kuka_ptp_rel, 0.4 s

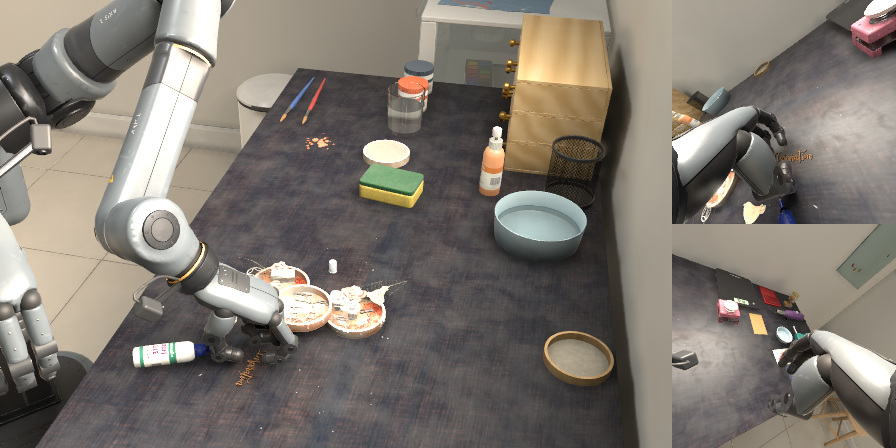R joints 101 39 -62 82 -109 91 -118, 571 60 945, 0 0 -100, 100 0 0, 43, tips 17 17 123, 26 77 125, 6 77 124, -15 78 121. L joints -48 144 39 124 78 -72 133, 519 305 759, 1 0 -100, -44 -90 -1, 11, tips 18 -27 107, 26 -65 109, 6 -44 75, -13 -40 67. Torso joints 414. Camera 1146 38 1437, -70 43 -57, 52 85 0

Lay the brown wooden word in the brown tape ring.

R: PTP_REL {A1 0.02, A2 -0.15, A3 -0.04, A4 -0.24, A5 -0.02, A6 -0.02, A7 -0.09}
R: GRIP(43.2)
L: PTP_REL {A1 -1.40, A2 1.02, A3 -0.40, A4 -0.44, A5 -0.97, A6 1.19, A7 1.18}
L: GRIP(11.1)
